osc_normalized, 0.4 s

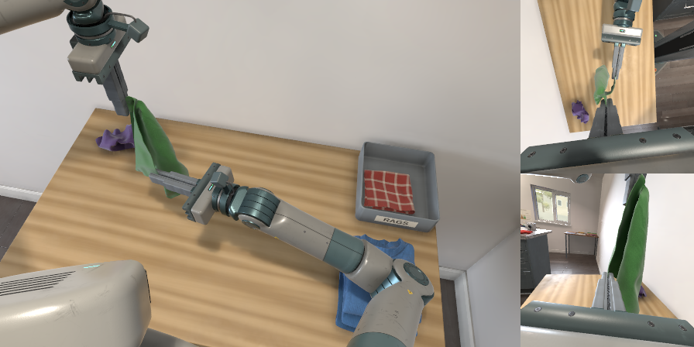R 489 191 232, 18 97 -18, 98 -18 0, 2. L 524 244 402, 0 0 -100, -100 -8 0, 2. Base. Camera 55 -149 961, 57 13 -81, 26 -97 2

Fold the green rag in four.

[-0.001, -0.070, 0.009, -0.076, 0.007, 0.021, 0.95, -0.007, 0.013, -0.013, 0.000, 0.000, 0.000, 0.99, 0.000, 0.000, 0.000]
